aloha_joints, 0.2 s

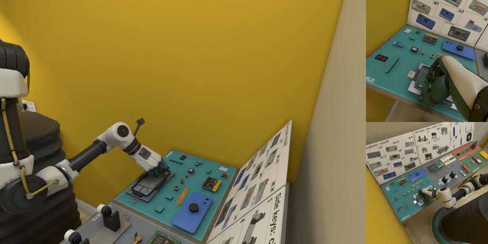R joints -15 13 116 -22 -79 99, 359 -369 31, 40 10 -91, 11 -99 -6, 22, tips 17 21 107, 17 73 108, 6 43 74, -10 40 66, -21 39 59. Torso joints 428. Base. Camera -161 -843 521, 77 52 -37, 56 -83 1
[-0.265, 0.226, 2.027, -0.385, -1.374, 1.722, 0.23, 0.017, 0.021, 0.107, 0.017, 0.073, 0.108, 0.006, 0.043, 0.074, -0.010, 0.040, 0.066, -0.021, 0.039, 0.059, 0.428, 0.000, 0.000, 0.000]

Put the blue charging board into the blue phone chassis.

[-0.197, 0.279, 1.993, -0.315, -1.405, 1.688, 0.18, 0.017, 0.024, 0.107, 0.017, 0.071, 0.108, 0.006, 0.043, 0.074, -0.010, 0.040, 0.066, -0.021, 0.039, 0.059, 0.428, 0.000, 0.000, 0.000]
